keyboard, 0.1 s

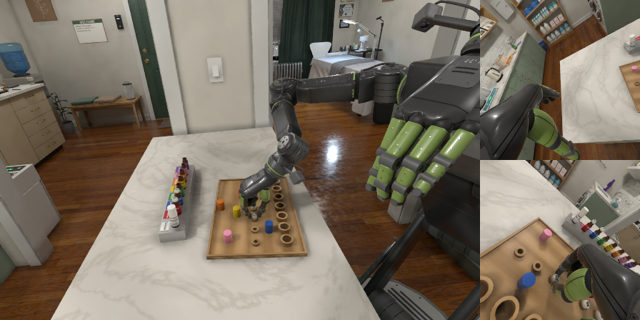R 11 481 558, -4 100 0, -99 -4 -11, 3, tips 15 33 124, 16 60 126, 7 43 71, -10 40 62, -21 39 56. L 206 176 269, 0 100 0, 91 0 41, 96, tips 15 12 123, 21 -106 124, 4 -106 125, -13 -107 122, -28 -104 102. Base. Camera 511, -3 48 88, 100 6 0

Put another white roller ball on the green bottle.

R> a8 r10 w4 x3 index 0 -1 0 little 0 1 -1
